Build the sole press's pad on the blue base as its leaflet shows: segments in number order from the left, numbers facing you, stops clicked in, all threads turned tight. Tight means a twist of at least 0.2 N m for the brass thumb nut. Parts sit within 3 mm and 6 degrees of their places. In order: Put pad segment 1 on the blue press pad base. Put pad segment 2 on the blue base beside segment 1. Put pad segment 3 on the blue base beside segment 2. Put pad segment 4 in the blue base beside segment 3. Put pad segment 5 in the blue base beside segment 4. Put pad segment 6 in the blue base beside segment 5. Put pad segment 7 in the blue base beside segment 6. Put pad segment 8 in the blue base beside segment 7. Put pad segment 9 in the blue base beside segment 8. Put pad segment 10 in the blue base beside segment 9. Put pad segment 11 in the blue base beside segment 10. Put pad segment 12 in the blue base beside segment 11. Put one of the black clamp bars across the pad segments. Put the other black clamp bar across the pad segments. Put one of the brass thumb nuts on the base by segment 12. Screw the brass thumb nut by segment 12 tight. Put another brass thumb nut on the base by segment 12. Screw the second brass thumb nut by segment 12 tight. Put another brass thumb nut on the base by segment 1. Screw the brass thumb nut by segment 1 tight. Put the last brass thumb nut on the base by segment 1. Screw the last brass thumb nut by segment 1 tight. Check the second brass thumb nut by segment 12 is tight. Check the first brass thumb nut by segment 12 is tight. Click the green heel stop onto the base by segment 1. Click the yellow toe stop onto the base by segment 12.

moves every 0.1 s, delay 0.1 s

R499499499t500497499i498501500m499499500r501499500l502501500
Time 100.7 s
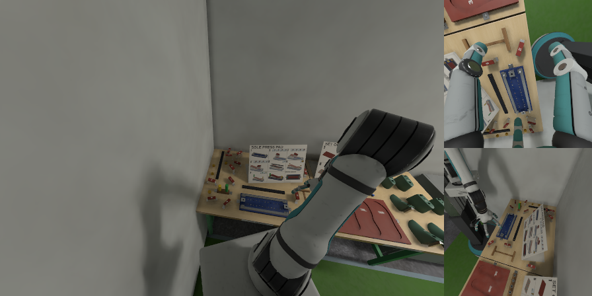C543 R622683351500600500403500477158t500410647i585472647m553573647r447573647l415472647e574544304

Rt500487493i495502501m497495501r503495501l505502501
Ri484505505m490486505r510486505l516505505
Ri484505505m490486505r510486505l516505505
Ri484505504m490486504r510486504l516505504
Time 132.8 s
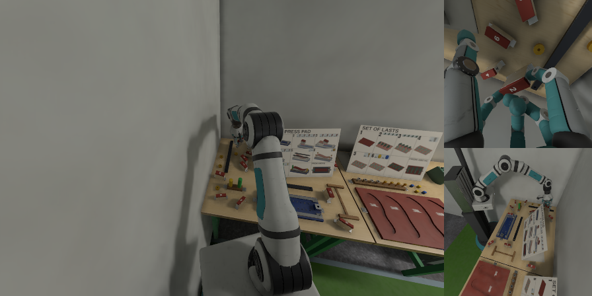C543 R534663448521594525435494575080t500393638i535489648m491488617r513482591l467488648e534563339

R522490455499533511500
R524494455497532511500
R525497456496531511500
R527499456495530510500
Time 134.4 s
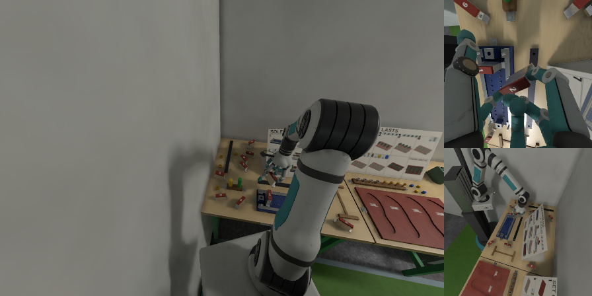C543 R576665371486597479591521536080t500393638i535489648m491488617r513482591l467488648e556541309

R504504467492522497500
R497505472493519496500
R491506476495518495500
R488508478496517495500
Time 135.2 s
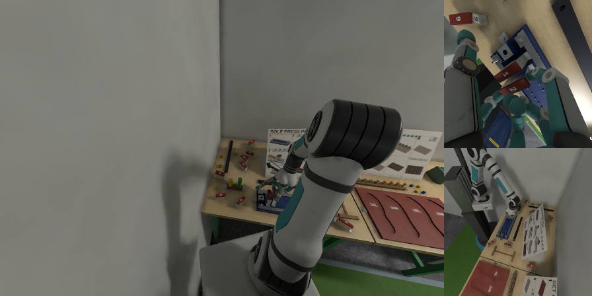C543 R574671349482594473597513480080t500393638i535489648m491488617r513482591l467488648e556538303

hold
hold
hold
hold
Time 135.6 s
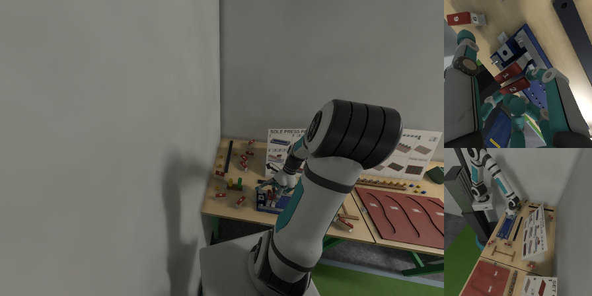C543 R574672349482595473597513479080t500393638i535489648m491488617r513482591l467488648e556538303

hold
R500499500
hold
R500499500
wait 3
R497499499502499497500
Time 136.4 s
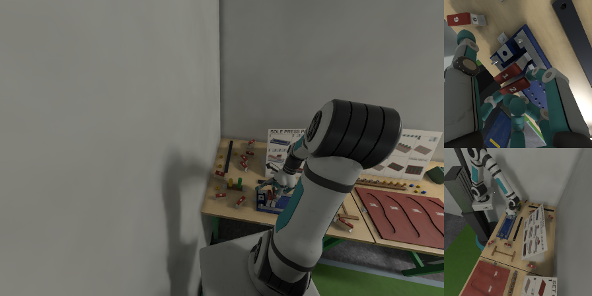C543 R574672349482595473597513479080t500393638i535489648m491488617r513482591l467488648e556538303

R495499498505499495500
R496500497504499496500
R499502498
R500503500
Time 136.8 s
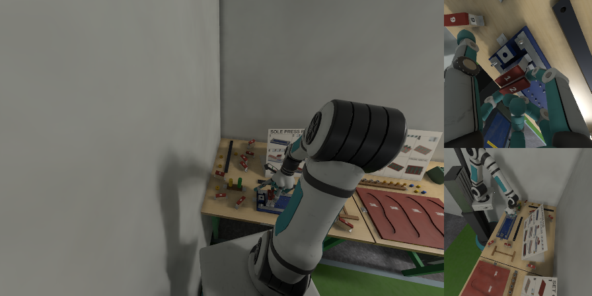C543 R573672349487596477598508481080t500393638i535489648m491488617r513482591l467488648e554537300

R500504500
R500505499
R500499500
R500498499
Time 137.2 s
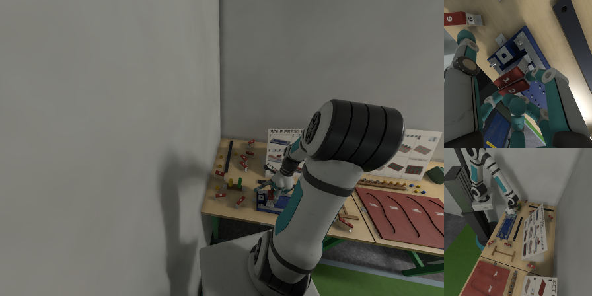C543 R572674349487597477598508481080t500393638i533490647m491488617r513482591l465489648e554537301

hold
hold
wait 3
R500500498
R500501497500501499500
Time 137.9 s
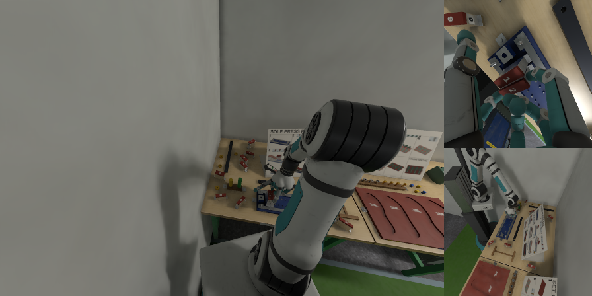C543 R572673349487597477598508481080t500393638i534490648m491488617r513482591l466488648e554537300

hold
R501500500
R501500502
R500500502
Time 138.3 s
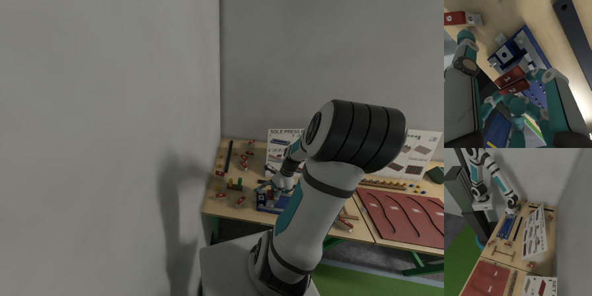C543 R573673348488597478598508480080t500393638i534490648m491488617r513482591l466488648e554537300

R499501501
R499501499
hold
R500502499
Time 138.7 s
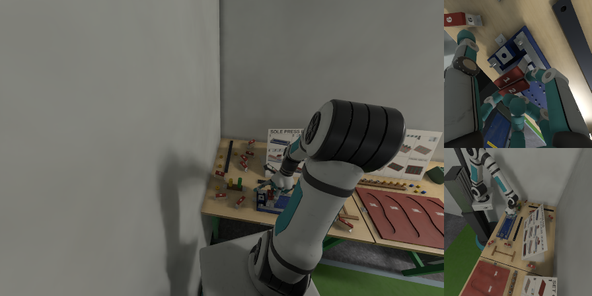C543 R572673349488597477598508480080t500393638i534490647m491488617r513482591l466488648e554537300

R501504500
R501506500
R500499500500500500500
hold
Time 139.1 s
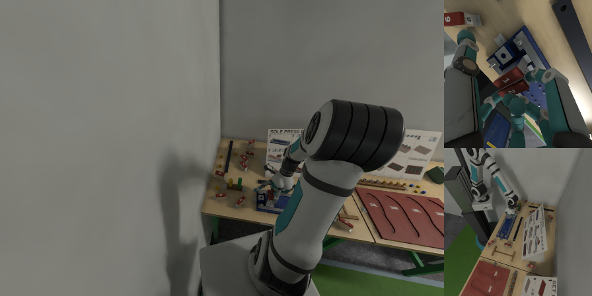C543 R572674349488597478598508480080t500393638i533490647m491488617r513482591l465489648e554537301

R500499499
hold
hold
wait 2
R500495499
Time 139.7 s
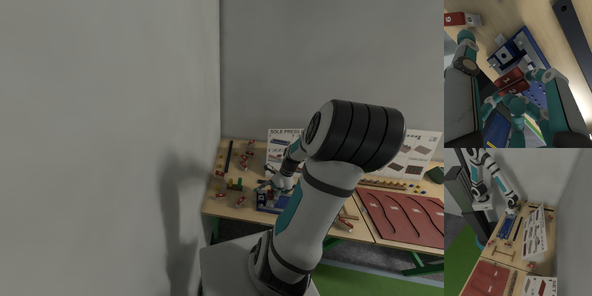C543 R572674349488597478598508480080t500393638i534489648m491488617r513482591l466489648e554537300

R500492499
hold
R500497500
hold
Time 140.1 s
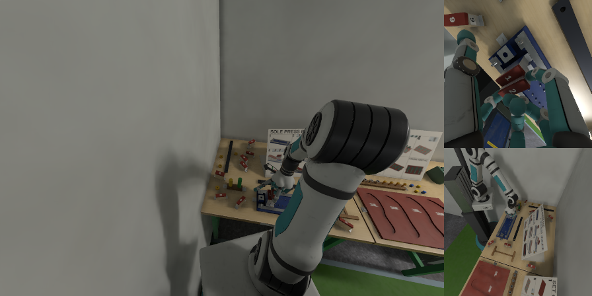C543 R572672349488597478598508480080t500393638i534489648m491488617r513482591l466489648e553536299

hold
hold
R500500500498500499500
R500501501496502497500
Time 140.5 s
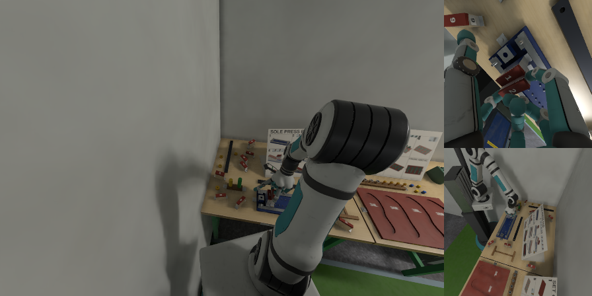C543 R572672349488597477598507480080t500393638i534489648m491488617r513482591l466489648e553536299

R500502501496502497500
R500503500
R500503499499500500500
R500503499
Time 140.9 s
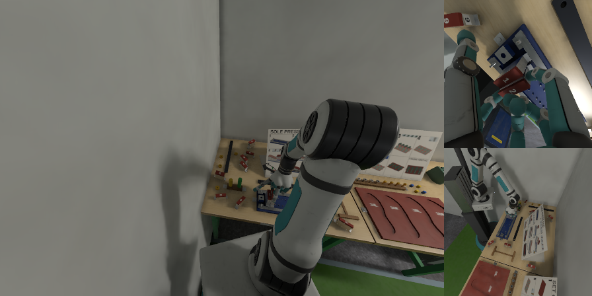C543 R572673349491596473598503478080t500393638i534489648m491488617r513482591l466489648e553537302

R500504499
R500506499
R500498500
Ri498500500l506501497
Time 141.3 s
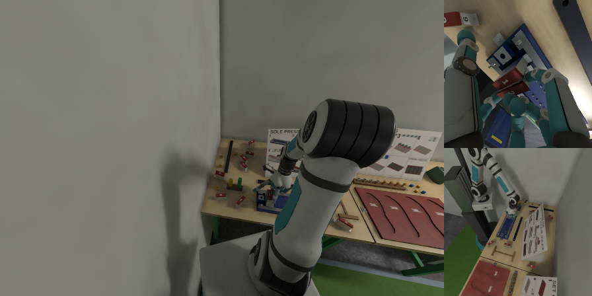C543 R572674349490596473598504478080t500393638i532490647m491488617r513482591l464489649e554538303

R500499499l508502497
Ri493500498l508502497
Ri490500496l511502496
Ri487500496l513502496
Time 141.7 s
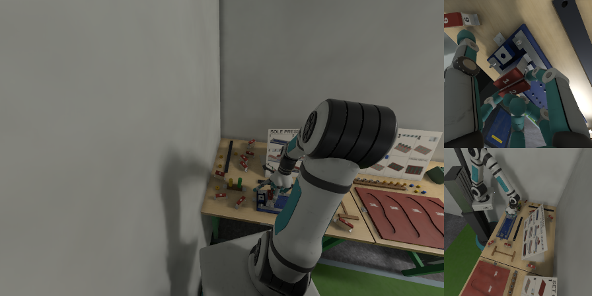C543 R572673349491596473598503478080t500393638i535490648m491488617r513482591l466490648e554538302

Ri485500495l515502495
R501500500
R501500501501500499500
R501500499
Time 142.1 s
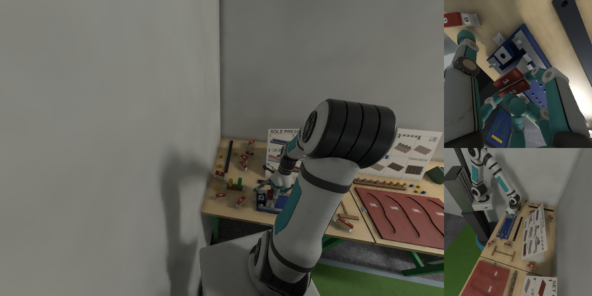C543 R572674349491596473598503478080t500393638i534489647m491488617r513482591l466490647e554538303

R500499497500500500500
R500499497
R499500498
R499500500
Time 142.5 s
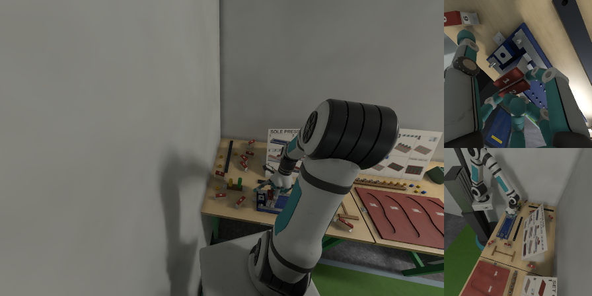C543 R572674348491596473598503478080t500393638i534488647m491488617r513482591l466490647e553537302

R499500501
R500501500
R501502500i495502499l505499499
R501504500i492504498l508498498
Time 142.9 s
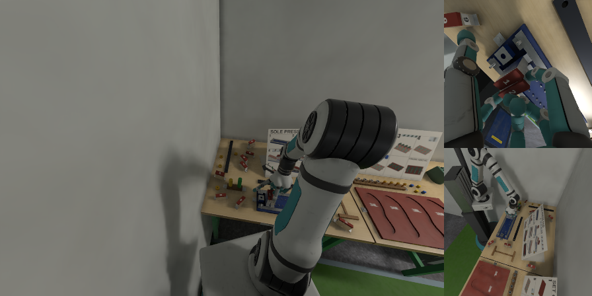C543 R572674349491596473598503478080t500393638i534489647m491488617r513482591l466491647e553538302

R501505500i490505498l512497497
R500504499i488504497l516497495
Ri487502497l517497495
R500499500i486500496
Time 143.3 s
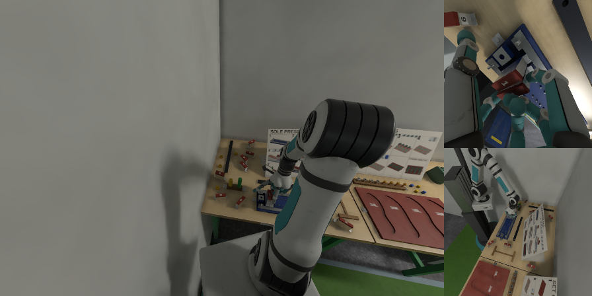C543 R572675349491596473598503478080t500393638i533492647m491488617r513482591l464488648e554538303

hold
hold
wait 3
R500497499
R500495499
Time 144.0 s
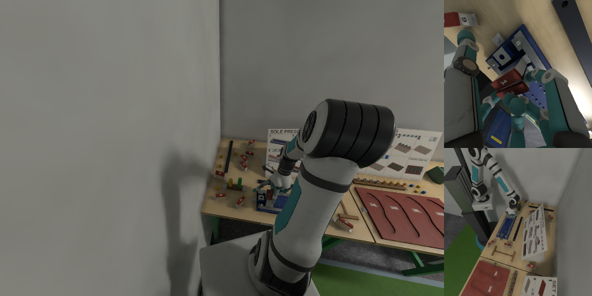C543 R572675349491596473598503478080t500393638i533491648m491488617r513482591l464487648e554538303

R500496499
hold
hold
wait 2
R501498500500498501500
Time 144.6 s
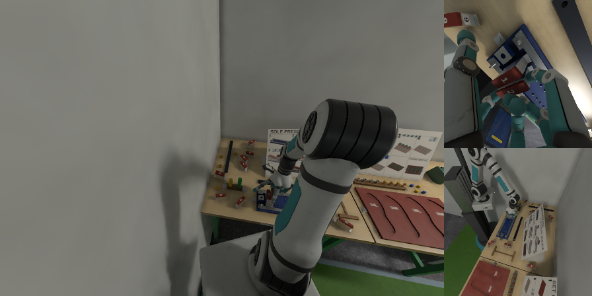C543 R572673349491596473598503478080t500393638i534491648m491488617r513482591l465485648e553537302

R502498500501493502500
R502499500501493502500
R501501500501496501500
R500503500
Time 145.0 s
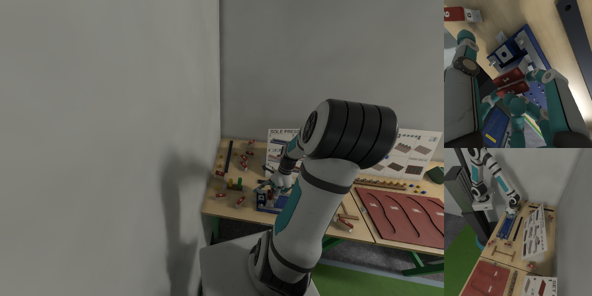C543 R572673349491596473599505485080t500393638i534491648m491488617r513482591l465485648e554538302

R500504499
R500504499
R500504499
R500505499
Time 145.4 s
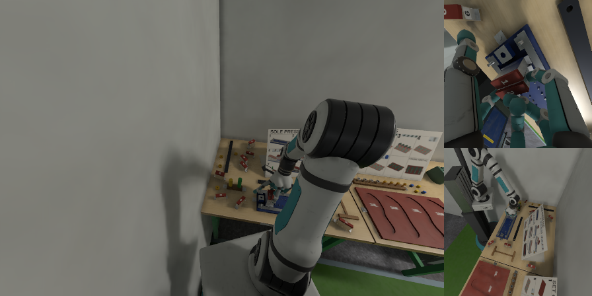C543 R573675349491596474599505487080t500393638i533491647m491488617r513482591l465484648e554538303

R500498499
hold
hold
hold
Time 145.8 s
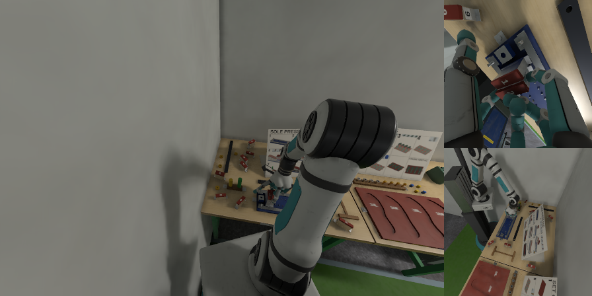C543 R572675349491596474599505487080t500393638i533491648m491488617r513482591l465484648e554538303

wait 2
R501500500
R501500501
hold
R501500499
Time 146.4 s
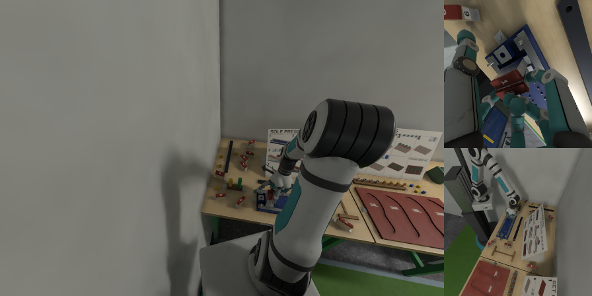C543 R573675350491596474599505487080t500393638i533491648m491488617r513482591l465484648e554538303

R501499498
R499499497
hold
R499500500
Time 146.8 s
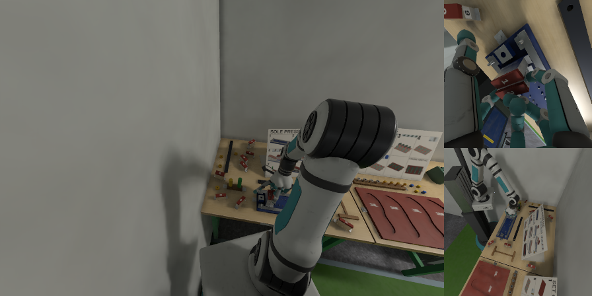C543 R573675349491596474599505487080t500393638i533491648m491488617r513482591l465484648e554538303

hold
R500501500
R501502500
R501504500
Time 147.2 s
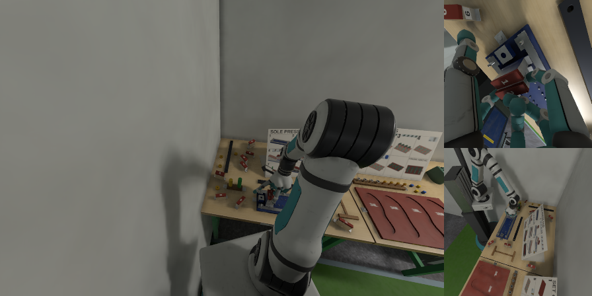C543 R572675349491596474599505487080t500393638i533491647m491488617r513482591l465484648e554538303

R500506500
R500499500
hold
hold
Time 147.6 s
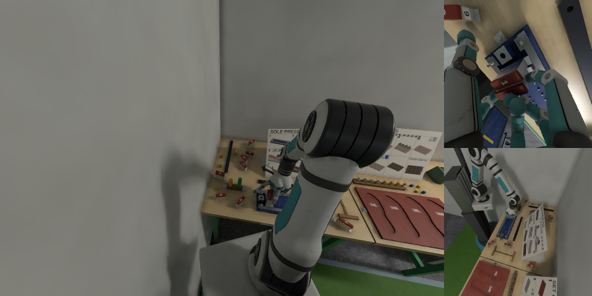C543 R572675349491596474599505487080t500393638i532492647m491488617r513482591l464484648e554538303

hold
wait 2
R500497499
R500496499
R500496499
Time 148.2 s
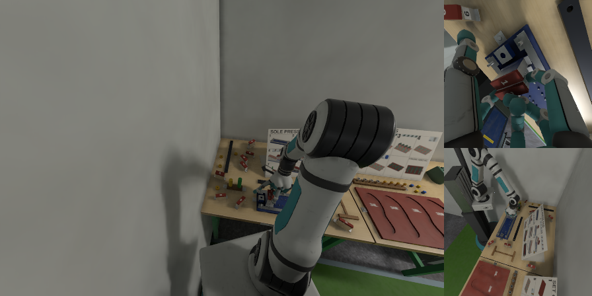C543 R572675349491596474599505487080t500393638i532492648m491488617r513482591l464484648e554538303

hold
hold
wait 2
R501500500499500500500
R502501501498500501500
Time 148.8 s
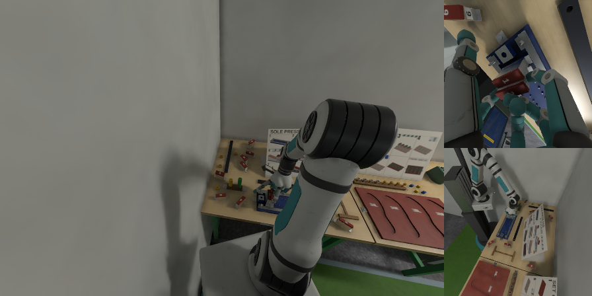C543 R572674349491596474599505487080t500393638i533492648m491488617r513482591l465484648e554538302

R502502501498500502500
R501503500
R500503499
R500504499
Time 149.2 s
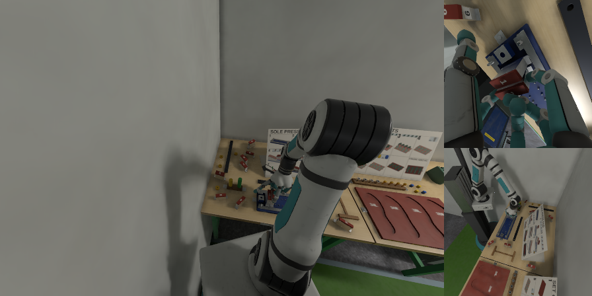C543 R573675349490595471599506486080t500393638i532492648m491488617r513482591l465484648e555539305

R500506499
R500498500
hold
R500499499
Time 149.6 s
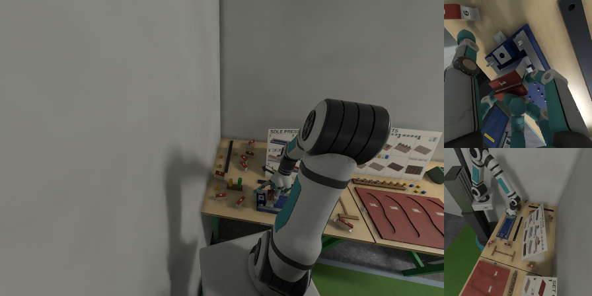C543 R573675350490595471599507486080t500393638i532492647m491488617r513482591l464483648e555539305

hold
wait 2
R500500498
R500501497501499500500
R500502497
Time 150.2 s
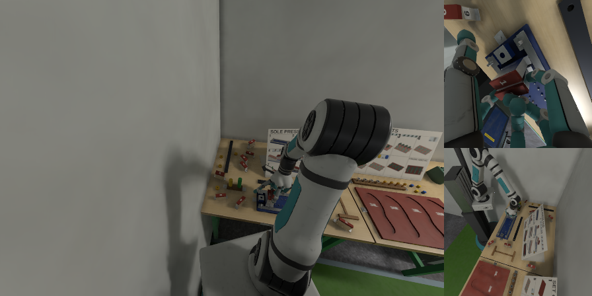C543 R573675349490595471599506486080t500393638i532492648m491488617r513482591l465483648e555539305

R501502498
R501501500
R500501501
hold
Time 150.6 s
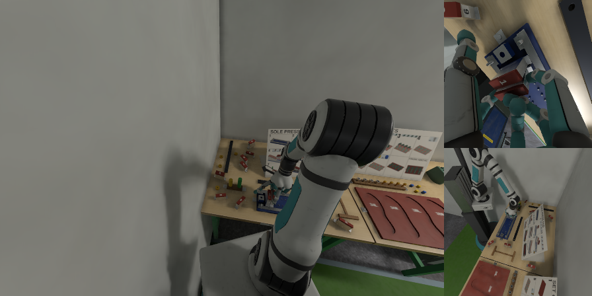C543 R573676349490596473599507487080t500393638i532492647m491488617r513482591l464483648e555539305

R499501500
R499502499
hold
R501503499
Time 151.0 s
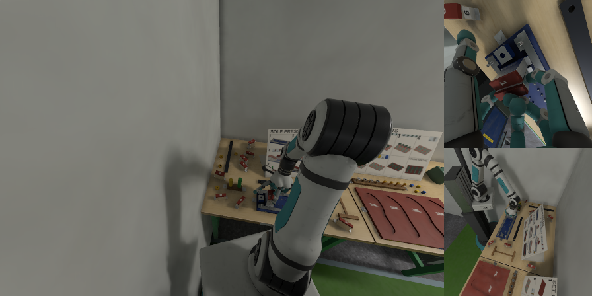C543 R573676349490596472599507487080t500393638i532492647m491488617r513482591l464483648e555539305

R501505499
R500499500500500500500
R500498499
R500500499
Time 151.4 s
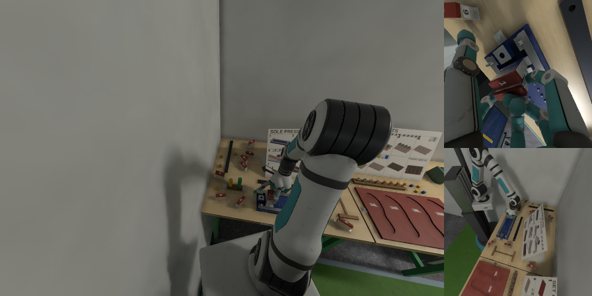C543 R573676350490596473599507488081t500393638i531492647m491487617r513482590l463483648e555539305

hold
hold
hold
R500499499
R500496499
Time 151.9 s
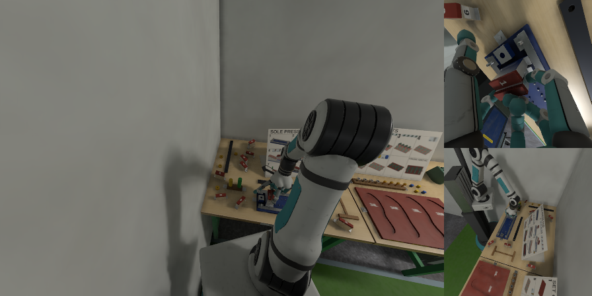C543 R573676349490596473599507488081t500393638i532492647m491487617r513482590l464483648e555539305

R500493499
R500494499
hold
hold
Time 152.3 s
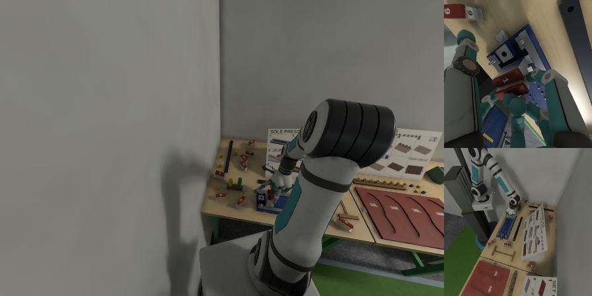C543 R573674349490596472599506488081t500393638i533492648m491487617r513482590l465483648e554538303

hold
hold
R502497500503497499500
R503496500507495497500
R502497499506496497500
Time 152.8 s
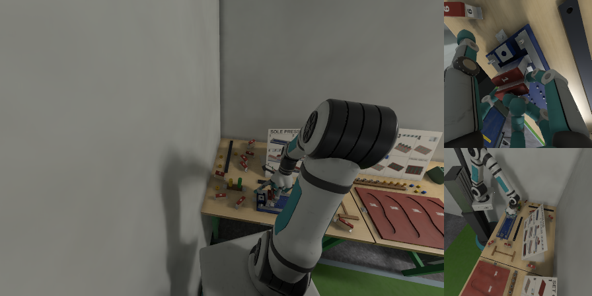C543 R573674349492597475599506491081t500393638i533492648m491487617r513482590l465483648e554538302

hold
hold
hold
hold
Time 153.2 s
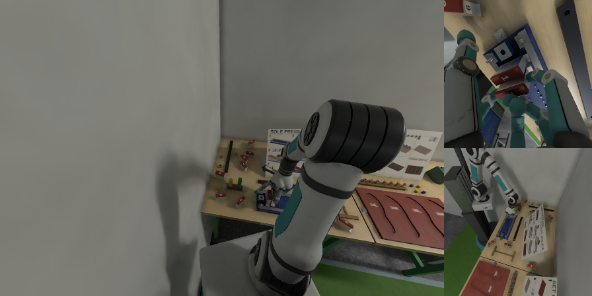C543 R574673349495598479600504493081t500393638i533492648m491487617r513482590l465483648e552536299

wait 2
R498501500500499499500
R497503500500499498500
R498504500
R499504500
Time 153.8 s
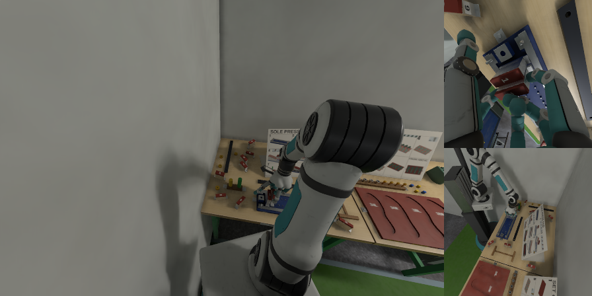C543 R573674350497598479600502494081t500393638i533492648m491487617r513482590l465483648e552537300

R500504499
R500504499
R500504499
R500504499
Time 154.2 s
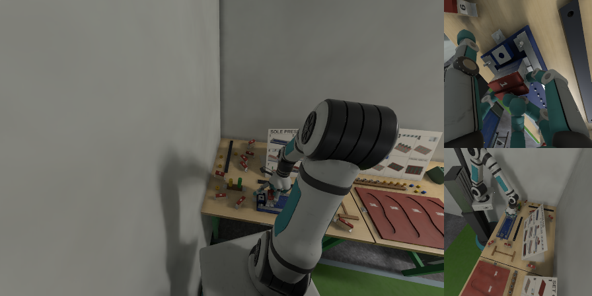C543 R573676350497598478600502494081t500393638i533492648m491487617r513482590l465483648e553537302

hold
hold
hold
Ri510497500l497499500
Ri509497500l490497500
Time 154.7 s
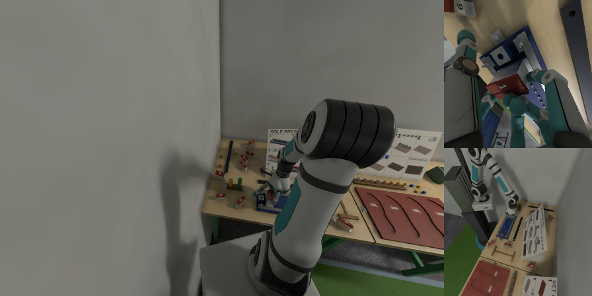C543 R573677350497598478600502494081t500393638i533492648m491487617r513482590l465483648e553538302

Ri508497499
R500501500i509497500l489497500
Ri506497499l496502499
Ri503497500l500504499
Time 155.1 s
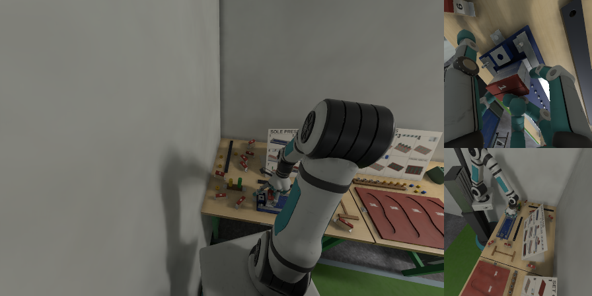C543 R573678350497598478600502494081t500393638i543488647m491487617r513482590l455480648e553538303

hold
R501499499l501503499
hold
hold
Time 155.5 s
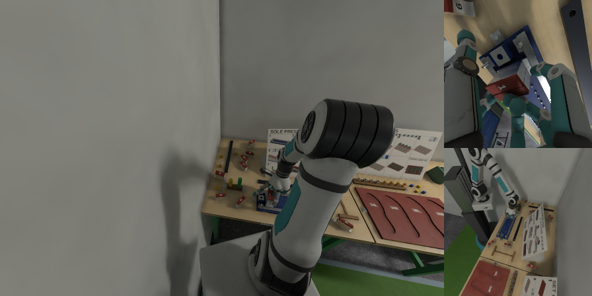C543 R573678350497598478600502494081t500393638i545486647m491487617r513482590l455485647e553538303

hold
R500488500
R499476502500499500500
R495469510502497500500
R490468521503494500500
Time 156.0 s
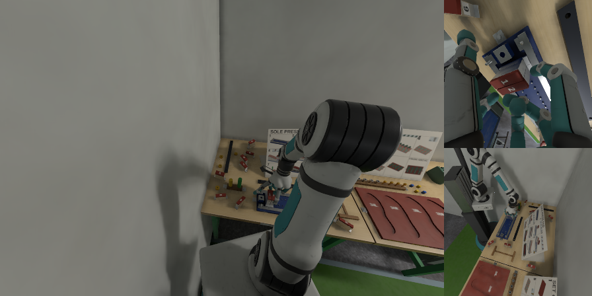C543 R572673350497598479600502495081t500393638i545486647m491487617r513482590l455485646e551536299

R485473535504491499500
R481481545504489499500
R478489550505488500500
R477495551506487500500
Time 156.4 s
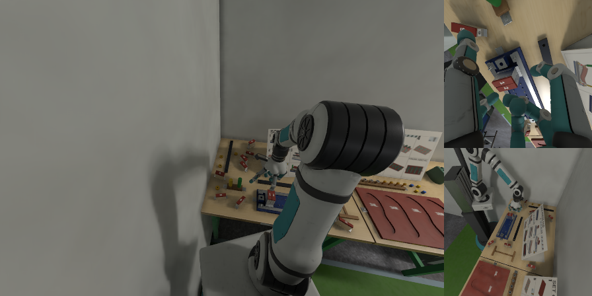C543 R566661365501599484600501508081t500393638i545486647m491487617r513482590l455485646e548535298

R477498551507486499500
R478499552507485498500
R478500552507485498500
R477500551506486498500
